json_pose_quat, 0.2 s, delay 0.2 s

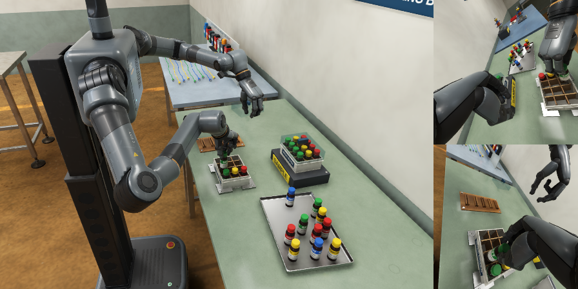R 423 -66 142, -1 0 -100, 61 79 0, 16, tips 17 29 123, 25 62 124, 6 61 125, -14 43 56. L 550 81 232, 0 -1 -100, -57 82 -1, 21, tips 17 -29 123, 25 -66 124, 6 -65 125, -13 -40 66. Base. Camera 298 -980 797, 9 83 -56, 99 -11 -1
{"right": {"position": [0.423, -0.066, 0.142], "rotation": [0.006, -0.324, -0.946, 0.000], "gripper": 0.016, "thumb": [0.017, 0.029, 0.123], "index": [0.025, 0.062, 0.124], "middle": [0.006, 0.061, 0.125], "ring": [-0.014, 0.043, 0.056]}, "left": {"position": [0.550, 0.081, 0.232], "rotation": [0.001, 0.298, -0.955, 0.005], "gripper": 0.021, "thumb": [0.017, -0.029, 0.123], "index": [0.025, -0.066, 0.124], "middle": [0.006, -0.065, 0.125], "ring": [-0.013, -0.040, 0.066]}, "base": [0.000, 0.000, 0.000]}

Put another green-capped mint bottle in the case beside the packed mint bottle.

{"right": {"position": [0.423, -0.066, 0.138], "rotation": [0.000, -0.324, -0.946, 0.001], "gripper": 0.001, "thumb": [0.017, 0.038, 0.121], "index": [0.025, 0.058, 0.123], "middle": [0.006, 0.055, 0.123], "ring": [-0.013, 0.042, 0.057]}}
